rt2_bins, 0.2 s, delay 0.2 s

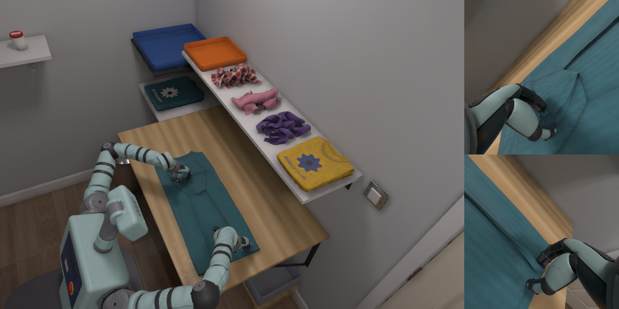R 657 -164 30, -7 0 -100, 100 -6 -7, 35, tips 13 15 104, 18 63 105, 3 63 105. L 591 296 35, -7 -1 -100, -99 -15 7, 36, tips 13 -15 104, 17 -63 106, 3 -63 105. Base. Camera 217 -704 1330, 38 58 -72, 87 -48 7

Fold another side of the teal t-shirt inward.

0 119 128 128 128 131 128 142 128 128 128 128 128 128 128 128 128 118 126 128 127 131 128 142 128 128 128 128 128 128 128 128 128 128 128 128
